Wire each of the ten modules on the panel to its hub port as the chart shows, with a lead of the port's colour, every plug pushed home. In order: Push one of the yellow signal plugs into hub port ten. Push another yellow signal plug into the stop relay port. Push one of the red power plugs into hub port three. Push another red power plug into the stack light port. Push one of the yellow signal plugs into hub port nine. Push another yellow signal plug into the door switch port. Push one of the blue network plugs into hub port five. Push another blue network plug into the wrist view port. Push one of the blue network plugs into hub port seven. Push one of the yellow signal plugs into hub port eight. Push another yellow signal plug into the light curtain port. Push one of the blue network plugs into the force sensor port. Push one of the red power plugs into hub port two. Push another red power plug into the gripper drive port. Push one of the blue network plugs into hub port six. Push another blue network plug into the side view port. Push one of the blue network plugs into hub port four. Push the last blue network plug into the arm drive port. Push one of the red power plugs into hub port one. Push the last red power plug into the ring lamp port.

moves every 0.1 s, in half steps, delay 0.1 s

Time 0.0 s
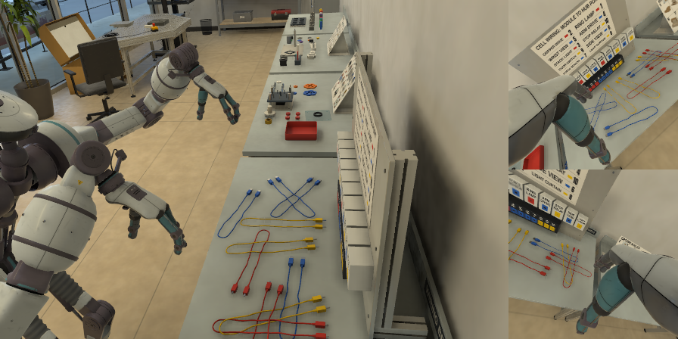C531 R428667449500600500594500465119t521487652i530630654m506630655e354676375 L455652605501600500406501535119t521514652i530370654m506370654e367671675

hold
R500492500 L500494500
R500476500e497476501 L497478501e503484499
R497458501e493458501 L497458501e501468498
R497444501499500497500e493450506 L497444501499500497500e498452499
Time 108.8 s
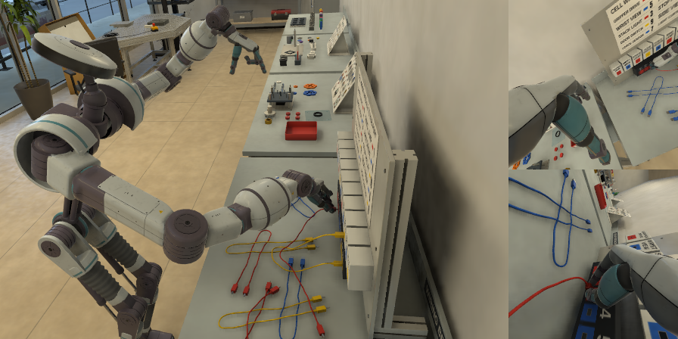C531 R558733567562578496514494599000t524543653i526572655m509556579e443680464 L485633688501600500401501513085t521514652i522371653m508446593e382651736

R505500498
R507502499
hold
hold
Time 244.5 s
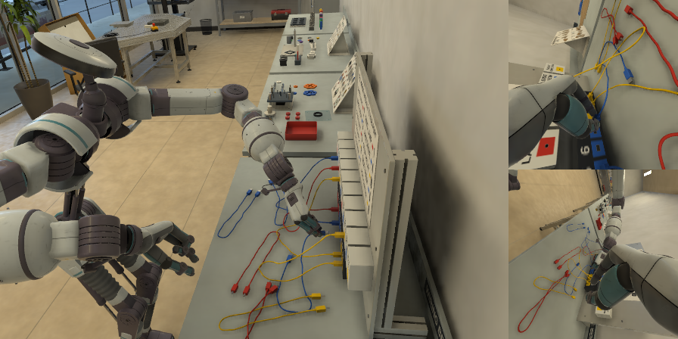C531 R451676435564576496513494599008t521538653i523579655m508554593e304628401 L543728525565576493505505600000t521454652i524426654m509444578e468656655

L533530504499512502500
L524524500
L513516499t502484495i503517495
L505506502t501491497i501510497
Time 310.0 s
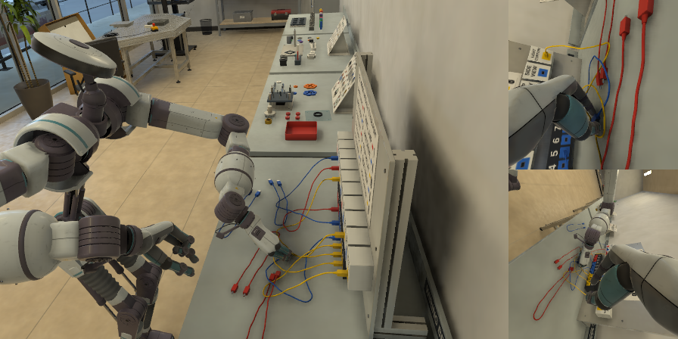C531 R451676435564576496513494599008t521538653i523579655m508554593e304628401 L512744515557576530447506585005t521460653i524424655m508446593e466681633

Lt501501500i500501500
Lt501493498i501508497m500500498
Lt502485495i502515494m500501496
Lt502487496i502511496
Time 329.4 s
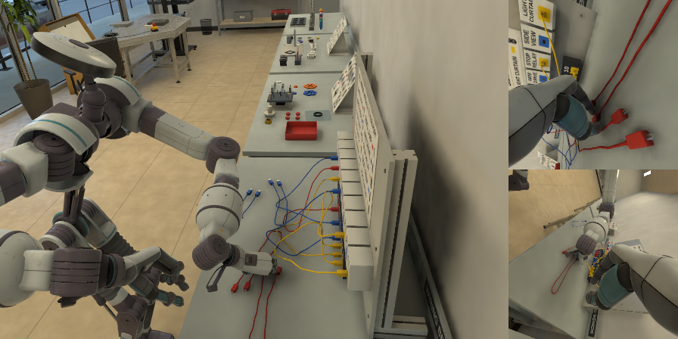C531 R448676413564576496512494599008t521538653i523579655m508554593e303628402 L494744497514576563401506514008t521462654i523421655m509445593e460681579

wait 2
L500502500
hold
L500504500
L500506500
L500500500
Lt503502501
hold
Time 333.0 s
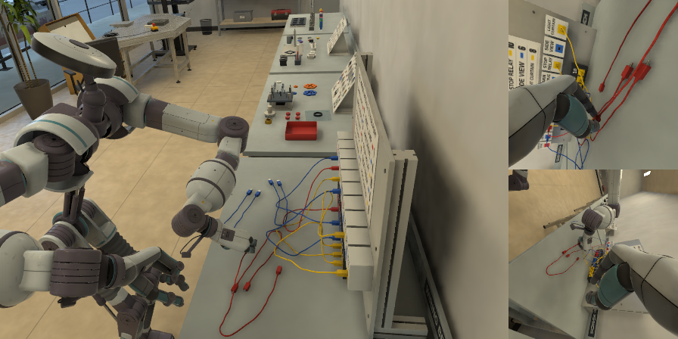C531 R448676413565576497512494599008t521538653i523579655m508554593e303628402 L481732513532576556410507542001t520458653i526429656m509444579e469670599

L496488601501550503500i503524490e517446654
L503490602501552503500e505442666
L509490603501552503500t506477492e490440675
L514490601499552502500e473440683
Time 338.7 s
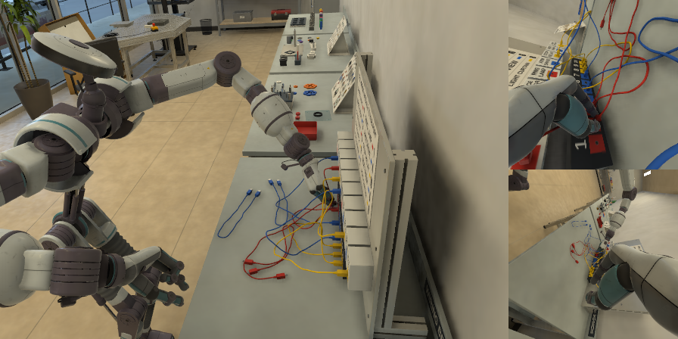C531 R448676413564576496512494599008t521538653i523579655m508554593e303628402 L561733576564577492504506600001t520458654i524429656m509444579e463626669

hold
hold
hold
hold
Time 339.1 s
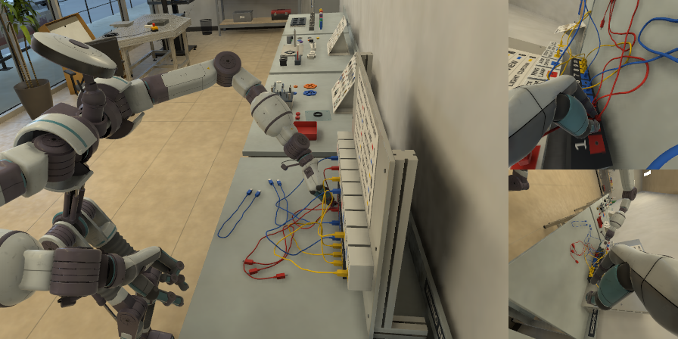C531 R448676413564576496512494599008t521538653i523579655m508554593e303628402 L561733576564577492504506600001t520458653i524429656m509444579e463626669

L511500500
L518502499
L523502497
L525504498
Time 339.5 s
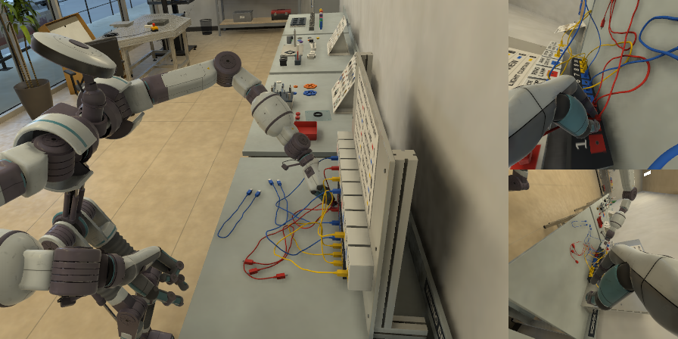C531 R448676413565576496512494599008t521538653i523579655m508554593e303628402 L561733576564577492504507600001t520458653i525429656m509444579e463626668

hold
hold
L510504502
L504504502
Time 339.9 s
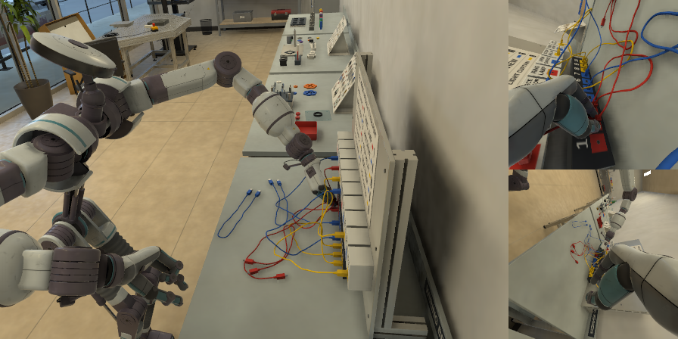C531 R448676413565576496512494599008t521538653i523579655m508554593e303628402 L563733575564577492505506600001t521458654i525430655m509444579e464626667

L502504501
L501502503
hold
L502502501
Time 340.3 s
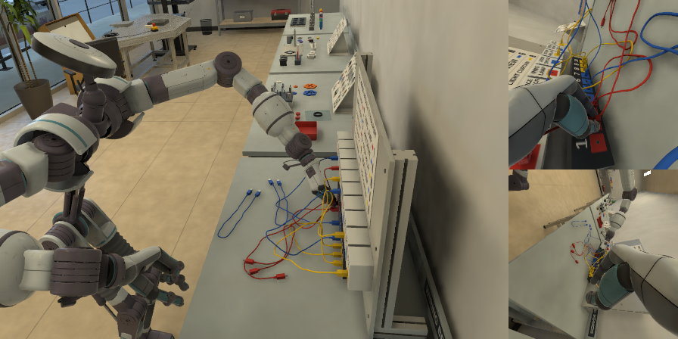C531 R448676413564576496512494599008t521538653i523579655m508554593e303628402 L562733575564577492504506600001t520458653i525430656m509444579e464626668

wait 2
Lt504478492i503521491m500500501
Lt503488496i501510495m500501506
Lt503500499i500496499m500501510
Lt502505500i499492500m500501510
Lt502506500i499492500m500500508
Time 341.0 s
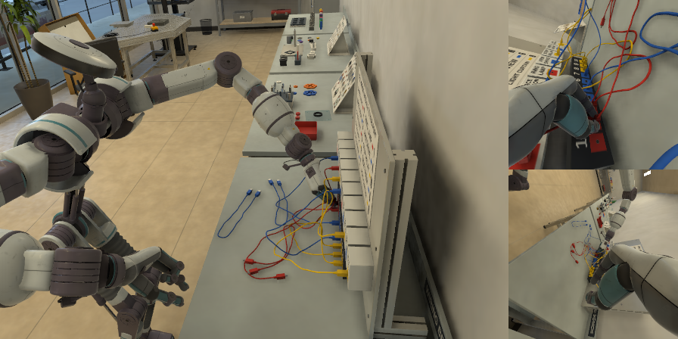C531 R448676413564576496512494599008t521538653i523579655m508554593e303628402 L562733576564576492504506600001t520458653i524427655m509445585e464627668

Li499494500m500500506
Lt500501500i499496500m499500505
hold
L498498499
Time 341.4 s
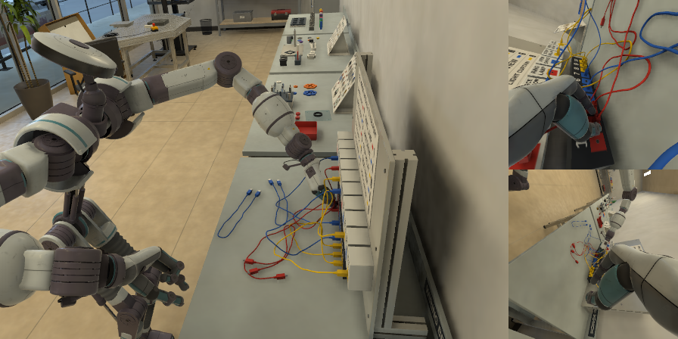C531 R448676413564576496512494599008t521538653i523579655m508554593e303628402 L562733576564576492504506600010t521463653i523420655m508446595e464627668

L496492500502502501500i500499500
L486484502502506501500m500500499
L474474504500508500500
L456468506500508500500i500501500m501500498
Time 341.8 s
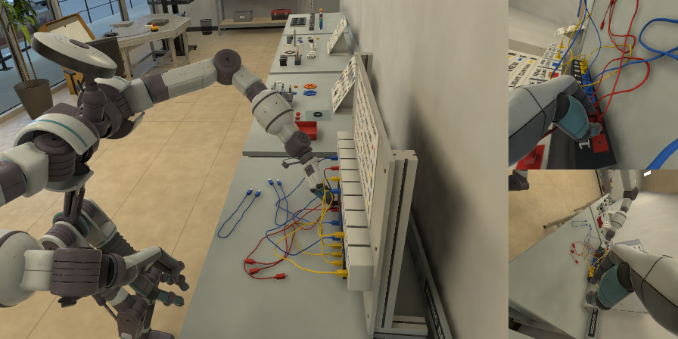C531 R448676413564576497512494599008t521538653i523579655m508554593e303628402 L560731576564577491507506600010t521463653i523419655m508445595e463624668

L438462507500508500500i500502500
L419464510499506502500m500500498
L406470510
L398474503
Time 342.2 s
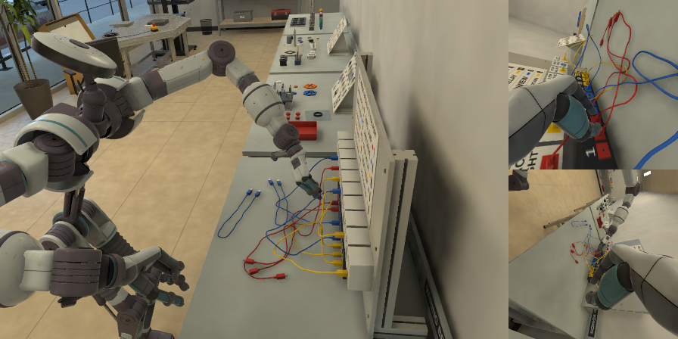C531 R448676413565576497512494599008t521538653i523579655m508554593e303628402 L546723577563576488512506599009t521463653i523421655m509445593e457617677

L398478492
L401484476
L407490458502498501500
L410498447502496501500
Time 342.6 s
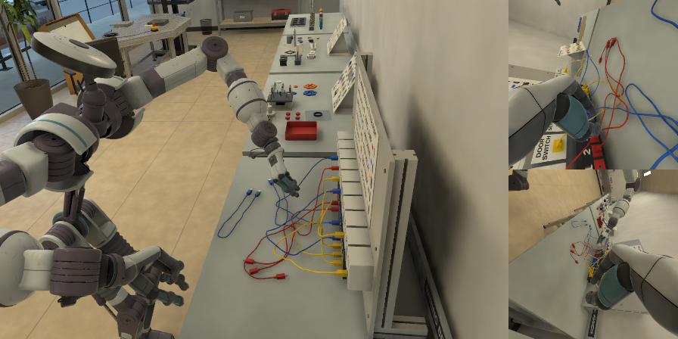C531 R448676413565576497512494599008t521538653i523579655m508554593e303628402 L524719574563576488511506599009t521463653i523421655m508445593e450615688

L412500437500496500500
L414500433499496502500
L414498433499496502500e521528479
L415500431498496499500e526528466
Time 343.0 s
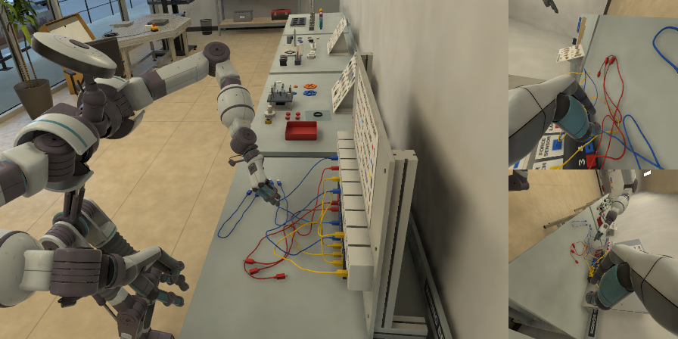C531 R448676413564576496512494599008t521538653i523579655m508554593e303628402 L505719561563577491508505600009t521463653i523421655m508445593e451620688

L422502426498496499500e533532456
L434502418500496500500
L445508412500494500500
L456506402501492498500e552530403
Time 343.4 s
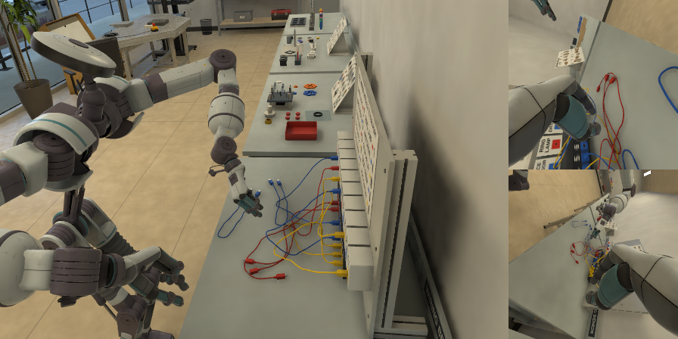C531 R448676413564576496513494599008t521538653i523579655m508554593e303628402 L490719544563577493504506600009t521463653i523421655m508445593e458626678

L465508397500492500500e550526389
L469508392498492499500e545522380
L471508393498492499500
L474512396500492500500
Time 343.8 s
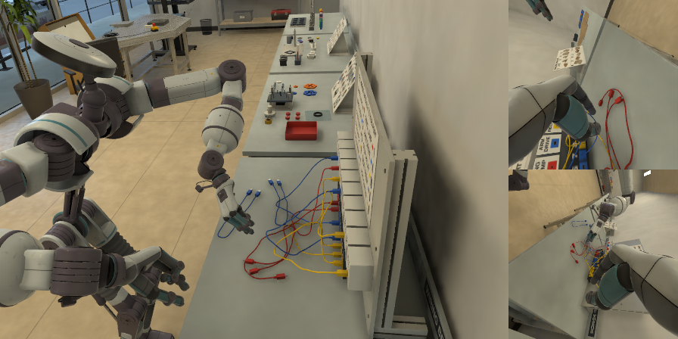C531 R448676413564576496513494599008t521538653i523579655m508554593e303628402 L483721522564577497497506600009t521463653i523421655m508445593e469632655

L482512398501492498500e523526381
L494516405499494497500e515524393
L512522414498496499500e508528414
L529530430e503526434
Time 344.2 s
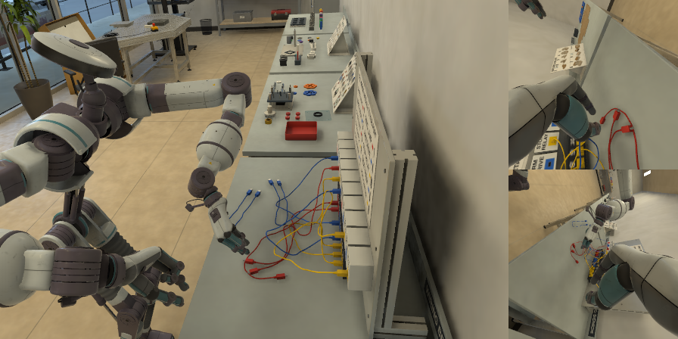C531 R448677413564576496513494599008t521538653i523579655m508554593e303628402 L480724501564577501492505600009t521463653i523421655m508445593e474637630

L542532446
L547534464
L544530480
L534524493
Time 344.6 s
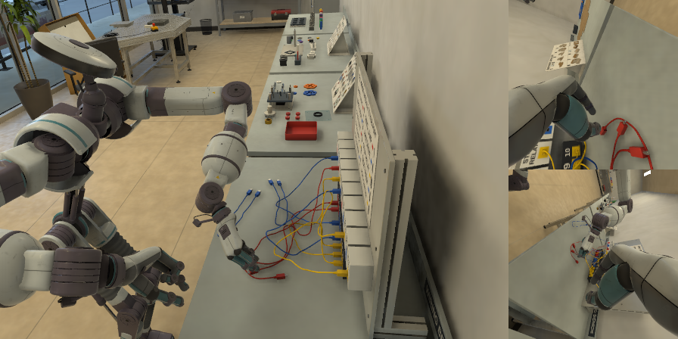C531 R448676413564576496513494599008t521538653i523579655m508554593e303628402 L488731490564577502491505599009t521463653i523421655m508445593e475643618

L524516500
L514510502
L505504502
hold
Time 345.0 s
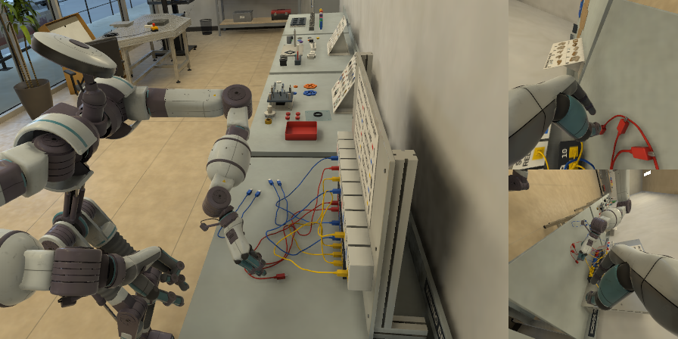C531 R448676413564576496512494599008t521538653i523579655m508554593e303628402 L493734490564577501491506599009t521463653i523421655m508445593e475646618

hold
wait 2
L508502501501498498500
L520508504e500498500
L533514504500496500500e500502500
